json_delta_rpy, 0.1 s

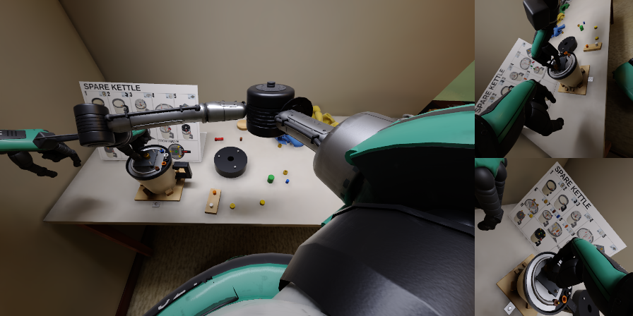R 528 32 171, 1 -2 -100, 97 -25 1, 3, tips 13 33 125, 16 56 125, 7 45 70, -10 41 62, -22 40 56. L 545 201 198, 1 0 -100, -16 99 0, 22, tips 15 -21 124, 15 -73 125, 6 -43 74, -10 -40 66, -21 -39 60. Base. Head -32 48. Camera 91 -42 567, 52 -35 -77, -53 -85 3

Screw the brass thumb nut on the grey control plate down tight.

{"right": {"grip": 0.09, "thumb": {"thumb_x": 0.0, "thumb_y": -3.2, "thumb_z": 0.1}, "index": {"index_x": -0.4, "index_y": 2.9, "index_z": -0.1}}}
